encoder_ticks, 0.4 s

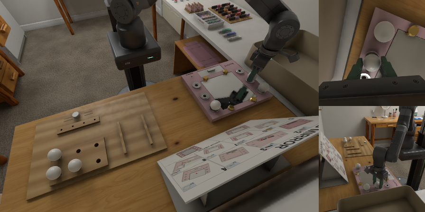R joints -49 61 60 0 59 -156, 523 441 61, 0 -1 -100, 43 -90 0, 44. Torso joints 464. Base. Camera 858 -136 553, -56 19 -81, 36 93 -3
1485,2745,2731,2046,2718,273,44,464,0,0,2048

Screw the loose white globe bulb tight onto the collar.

1486,2743,2734,2050,2713,137,38,464,0,0,2048
